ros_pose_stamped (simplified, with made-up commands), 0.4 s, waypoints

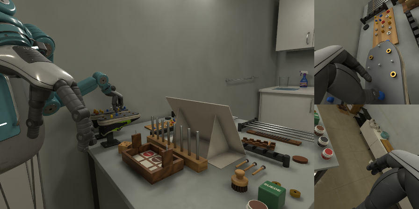R 409 -8 325, 0 0 -100, 100 0 0, 96, tips 15 -12 123, 21 106 124, 4 106 125. L 31 689 195, 1 0 -100, -8 -100 0, 9, tips 16 -29 123, 15 -64 125, 6 -44 74. Base. Camera 654 -191 416, -38 91 -18, 93 38 -4
right_pose: {position: {x: 0.4094, y: -0.0081, z: 0.3251}, orientation: {x: -0.707, y: -0.707, z: -0.001, w: 0.002}}
right_gripper: {position: 0.0960}
right_thumb: {thumb_x: 0.0150, thumb_y: -0.0120, thumb_z: 0.1231}
right_index: {index_x: 0.0212, index_y: 0.1056, index_z: 0.1243}
right_middle: {middle_x: 0.0040, middle_y: 0.1063, middle_z: 0.1253}
left_pose: {position: {x: 0.0313, y: 0.6885, z: 0.1946}, orientation: {x: 0.999, y: -0.038, z: 0.003, w: 0.001}}
left_gripper: {position: 0.0095}
left_thumb: {thumb_x: 0.0159, thumb_y: -0.0292, thumb_z: 0.1235}
left_index: {index_x: 0.0152, index_y: -0.0639, index_z: 0.1251}
left_middle: {middle_x: 0.0064, middle_y: -0.0436, middle_z: 0.0740}
base: {forward: 0.0000, left: 0.0000, turn_left: 0.000}

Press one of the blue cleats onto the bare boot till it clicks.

right_pose: {position: {x: 0.4094, y: -0.0047, z: 0.3256}, orientation: {x: -0.707, y: -0.707, z: 0.000, w: 0.000}}
left_pose: {position: {x: 0.0316, y: 0.6889, z: 0.1965}, orientation: {x: 0.999, y: -0.036, z: -0.001, w: 0.001}}
left_gripper: {position: 0.0084}
left_thumb: {thumb_x: 0.0139, thumb_y: -0.0303, thumb_z: 0.1253}
left_index: {index_x: 0.0150, index_y: -0.0636, index_z: 0.1250}
left_middle: {middle_x: 0.0064, middle_y: -0.0437, middle_z: 0.0740}
base: {forward: 0.0000, left: 0.0003, turn_left: 0.000}
